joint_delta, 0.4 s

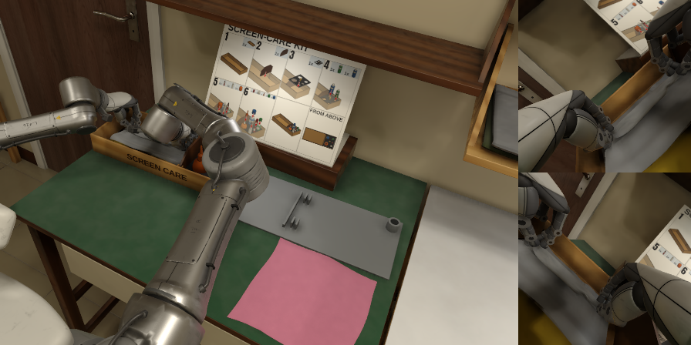R joints 102 21 -93 61 -117 54 -111, 784 100 34, 23 -1 -97, 96 14 23, 0, tips 18 47 132, 25 62 134, 7 59 134, -11 46 60. L joints 57 58 -49 97 45 -58 43, 795 291 34, 23 0 -97, -96 18 -23, 0, tips 18 -46 134, 26 -59 135, 7 -57 134, -11 -46 60. Torso joints 500. Base. Camera -63 -428 800, 72 24 -65, 39 -92 9

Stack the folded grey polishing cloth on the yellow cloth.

R499497498495494496502501t500508497i499496498m500496498r500500501 L498497501496493506500501t501488496i498508497m500506497r500500501 B500500500
